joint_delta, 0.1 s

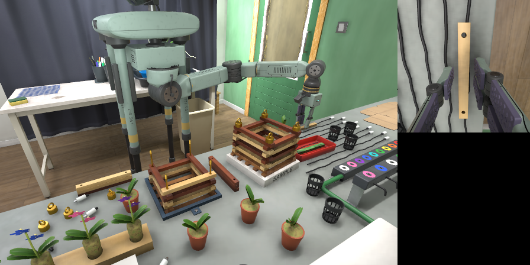R joints -98 96 86 68 85 96 120, 501 566 35, -1 0 -100, -100 1 1, 28. Torso joints 581. Base. Camera 1097 -297 471, -79 41 -46, 47 88 -1

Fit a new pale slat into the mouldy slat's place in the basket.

R498489507506507488498500 B500500500
